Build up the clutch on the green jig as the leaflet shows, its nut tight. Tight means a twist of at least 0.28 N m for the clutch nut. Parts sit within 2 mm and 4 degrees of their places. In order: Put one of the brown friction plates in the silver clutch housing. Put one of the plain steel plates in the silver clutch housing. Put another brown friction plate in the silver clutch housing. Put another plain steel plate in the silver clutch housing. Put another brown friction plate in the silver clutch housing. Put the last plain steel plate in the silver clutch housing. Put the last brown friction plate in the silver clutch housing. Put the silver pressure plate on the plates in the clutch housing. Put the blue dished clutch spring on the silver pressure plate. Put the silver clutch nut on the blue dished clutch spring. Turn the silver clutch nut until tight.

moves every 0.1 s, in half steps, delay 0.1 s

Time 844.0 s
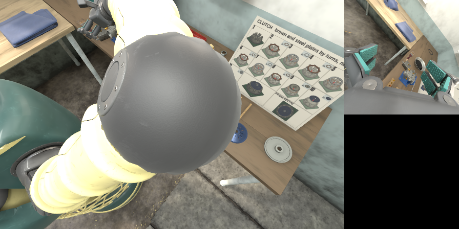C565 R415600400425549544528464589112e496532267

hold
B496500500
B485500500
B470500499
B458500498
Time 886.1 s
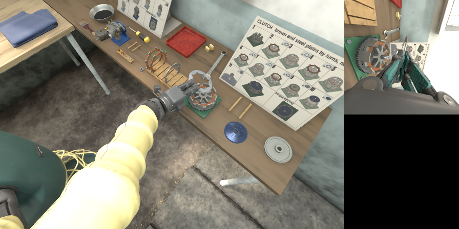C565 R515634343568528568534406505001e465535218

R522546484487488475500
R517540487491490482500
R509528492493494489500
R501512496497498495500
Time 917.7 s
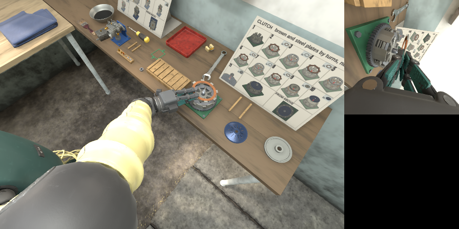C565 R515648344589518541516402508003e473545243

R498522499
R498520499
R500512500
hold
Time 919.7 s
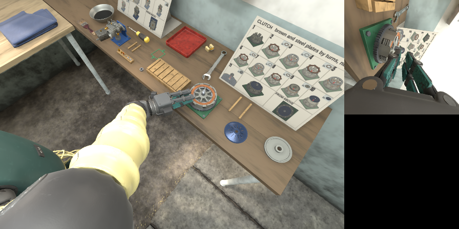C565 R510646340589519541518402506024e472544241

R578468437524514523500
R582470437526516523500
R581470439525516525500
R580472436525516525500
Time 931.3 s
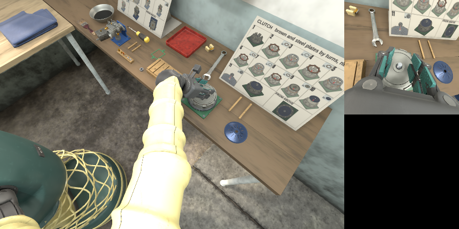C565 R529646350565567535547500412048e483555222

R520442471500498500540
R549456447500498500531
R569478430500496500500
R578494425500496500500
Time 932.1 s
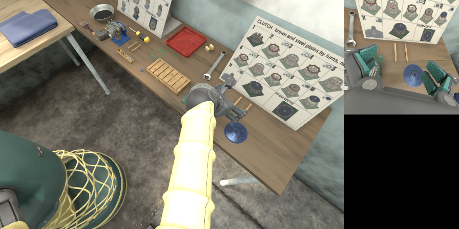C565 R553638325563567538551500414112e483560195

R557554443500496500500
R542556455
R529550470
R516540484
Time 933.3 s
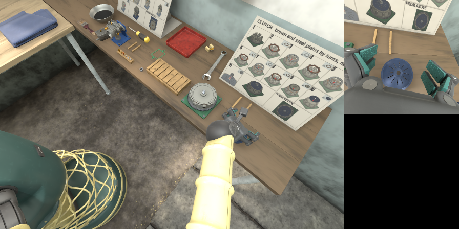C565 R567655312562567540554500416112e487573185

hold
R500510500
R501524498
R501538496501502498500
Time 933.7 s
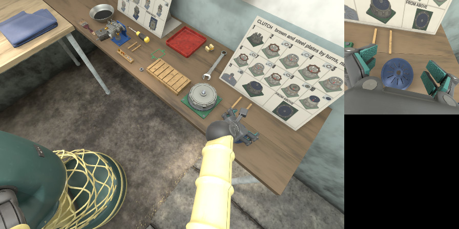C565 R567657311562567540554500416112e487574185

R502546494
R501538496
R499524497
R498512499
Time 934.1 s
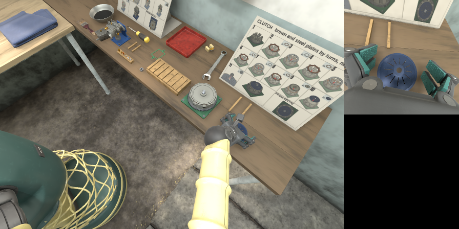C565 R567666311563567540553500415112e490578186

R497508501
hold
R500500500
R500498500498500499486
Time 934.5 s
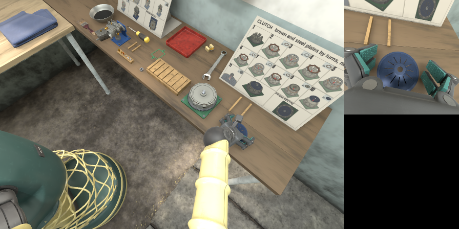C565 R567667311563567540553500415112e490579186

hold
hold
hold
R502504501500500500500
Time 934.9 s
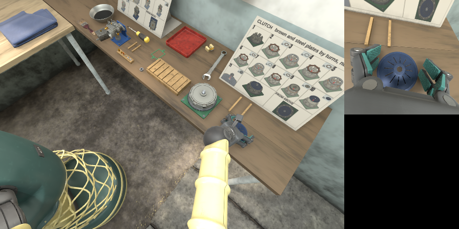C565 R567666311563567539553500415101e490579186

R500504500500500500497
hold
hold
R500498500
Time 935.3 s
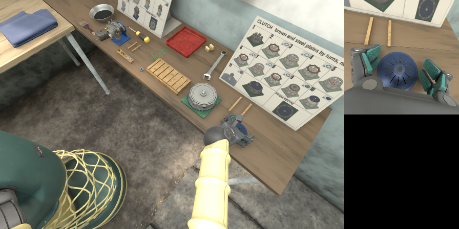C565 R567666311563567539553500415101e490579186

R500486500
R496460507
R487432515
R479414525
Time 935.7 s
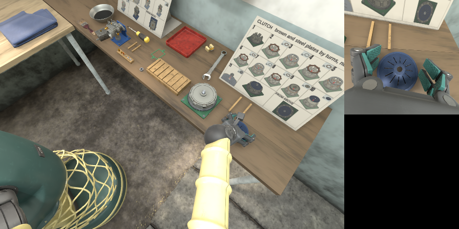C565 R567661311563567540553500415101e489577186

R473410531
R461420546
R449434557
R439458570
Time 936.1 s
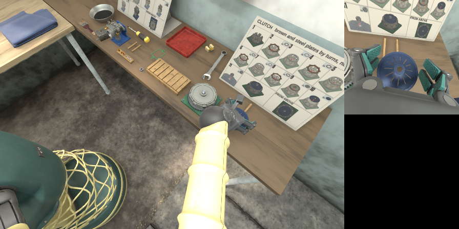C565 R559643319563567540553500415101e485567189

R430476578
R429492582
R429498582499500502500
R427502581
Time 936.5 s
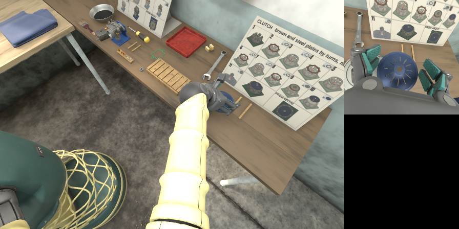C565 R545639336563567539553500415100e483559202

R431506576
R449516557
R472528533
R489526513
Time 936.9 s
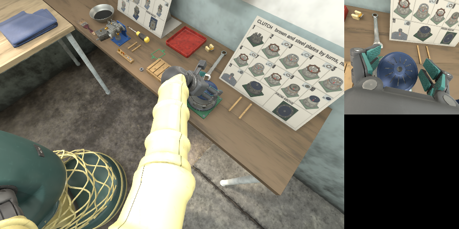C565 R532642351563568539553500415100e482555218

R495518503
R498510499
hold
R500500500
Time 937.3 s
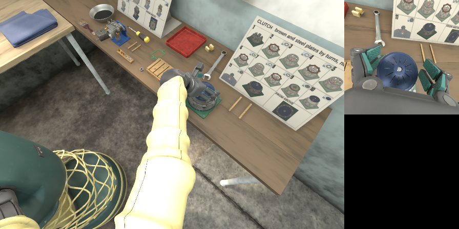C565 R531646352562568539553500415100e484556220

hold
hold
hold
hold
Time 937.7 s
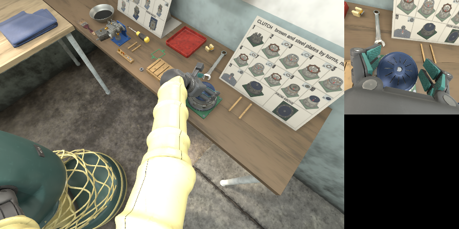C565 R531646352562568539553500415100e484556220

hold
hold
hold
hold
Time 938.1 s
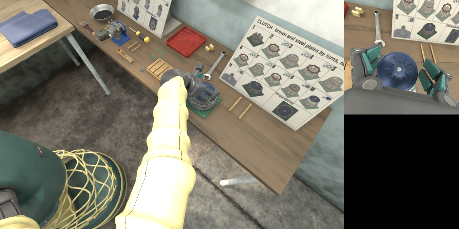C565 R531646352562568539553500415100e484556220

R500502500
R500506500
R500508500498500499500
R500510500
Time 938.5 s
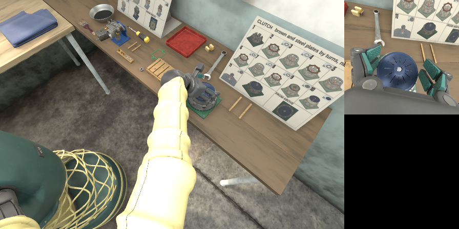C565 R532647351562568539553500415100e484557220

R499510502
R498510499
R498510499
R498510499
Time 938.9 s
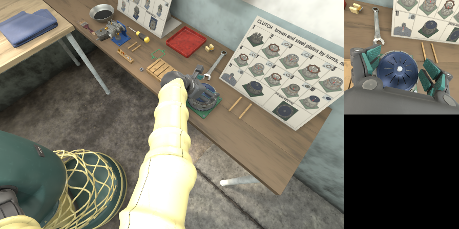C565 R532649351563568539553499415100e484558221

R499510502
R500510500
R498498499
hold
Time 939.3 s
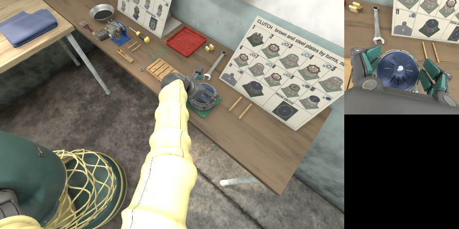C565 R532650352562568539553500415101e485559222

hold
hold
hold
hold
